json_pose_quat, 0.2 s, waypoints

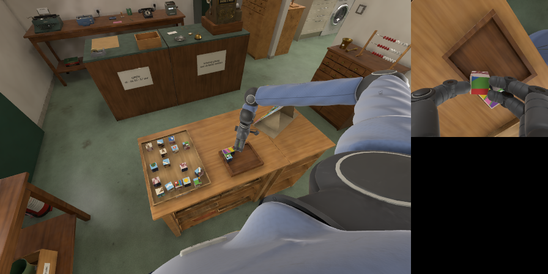R 589 -535 107, 0 0 -100, -65 76 0, 32, tips 0 -28 159, 15 26 160, -15 26 160. Base. Head -28 50. Camera 123 -46 960, 56 -30 -77, -47 -88 0
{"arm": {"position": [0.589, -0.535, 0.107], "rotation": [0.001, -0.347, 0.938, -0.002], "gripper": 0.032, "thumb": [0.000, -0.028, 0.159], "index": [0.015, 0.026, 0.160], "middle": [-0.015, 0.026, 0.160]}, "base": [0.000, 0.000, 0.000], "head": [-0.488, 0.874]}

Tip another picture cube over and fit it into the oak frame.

{"arm": {"position": [0.596, -0.535, 0.107], "rotation": [0.002, -0.515, 0.857, -0.001], "gripper": 0.017, "thumb": [0.000, -0.022, 0.156], "index": [0.015, 0.022, 0.159], "middle": [-0.015, 0.021, 0.158]}, "head": [-0.487, 0.874]}
